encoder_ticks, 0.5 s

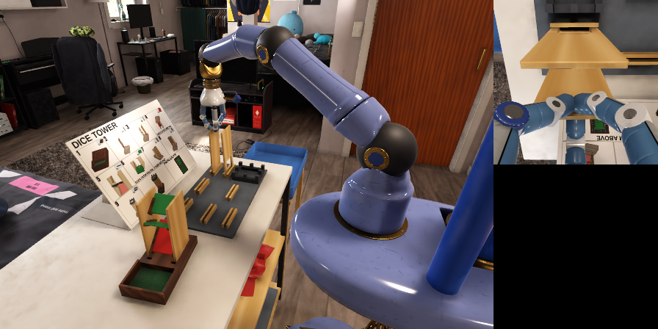R joints 22 54 -16 53 14 74 -98, 593 -301 191, 0 1 -100, 47 88 1, 2, tips 0 -9 145, 6 1 145, -11 6 147. Torso joints 589. Base. Camera 146 595 594, 30 -82 -49, -94 -34 0
2304,2666,1864,2652,2207,2894,937,2,0,-9,145,6,1,145,-11,6,147,589,0,0,2048

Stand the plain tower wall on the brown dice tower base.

2305,2648,1865,2633,2201,2929,937,10,0,7,137,-14,-8,130,14,-8,130,589,0,0,2048
